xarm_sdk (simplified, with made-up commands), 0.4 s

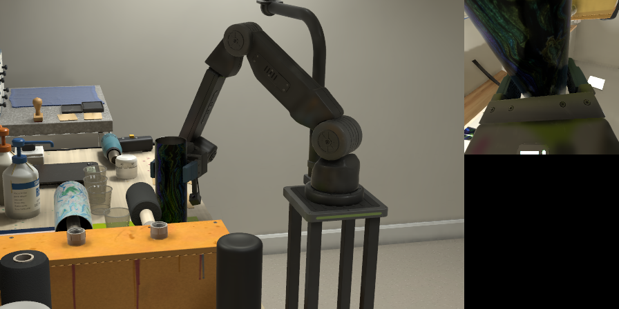R 355 -137 949, 60 80 -1, -80 60 0, 74. Camera 620 1566 1502, -23 -93 -28, -97 23 1
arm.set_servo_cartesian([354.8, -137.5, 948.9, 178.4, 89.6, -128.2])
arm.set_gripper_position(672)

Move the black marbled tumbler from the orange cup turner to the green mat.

arm.set_servo_cartesian([354.8, -137.5, 940.6, 181.7, 89.6, -124.9])
arm.set_gripper_position(583)
